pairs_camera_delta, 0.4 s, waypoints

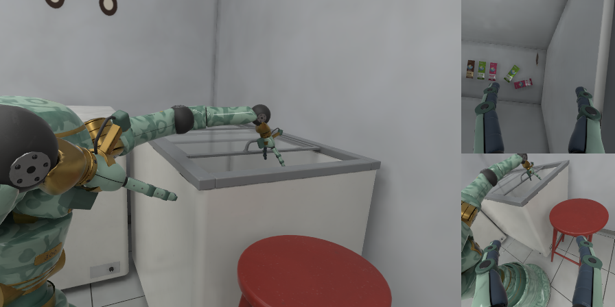R -115 35 389, 30 22 93, 86 35 -36, 83, tips 0 -50 96, 0 49 97. L 146 25 1040, 31 85 42, 50 23 -84, 83, tips 0 50 96, 0 -49 97. Camera 1142, 6 -97 -24

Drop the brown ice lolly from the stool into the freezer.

R: position x=+0 y=+0 z=-1 rotation rx=+0.0 ry=+0.0 rz=-0.1 | L: position x=+8 y=-69 z=-23 thumb thumb_x=+0 thumb_y=+0 thumb_z=+0 index index_x=+0 index_y=-1 index_z=+0
